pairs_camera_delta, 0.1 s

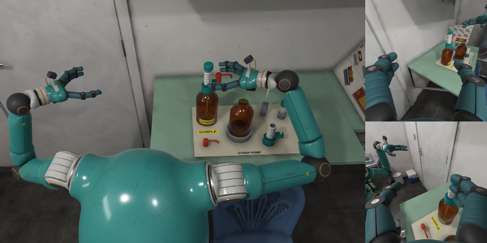R 122 -159 1043, -87 -14 47, 44 -65 62, 100, tips 0 -60 146, 12 57 147, -12 57 147. L -342 -143 1074, 77 -37 51, 62 63 -47, 116, tips 0 67 146, 12 -66 147, -12 -66 147. Base. Camera 1880, -3 -68 -73

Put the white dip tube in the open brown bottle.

R: position x=+30 y=-6 z=+20 rotation rx=-3.1 ry=+5.5 rz=-3.6 grip=-16 thumb thumb_x=+0 thumb_y=+6 thumb_z=+0 index index_x=+0 index_y=-12 index_z=+0 middle middle_x=+0 middle_y=-12 middle_z=+0 | L: position x=+48 y=+6 z=+19 rotation rx=-4.4 ry=+3.3 rz=+4.0 grip=-2 thumb thumb_x=+0 thumb_y=+1 thumb_z=+0 index index_x=+0 index_y=+1 index_z=+0 middle middle_x=+0 middle_y=+1 middle_z=+0 | base forward=+0 left=+0 turn_left=+0.0
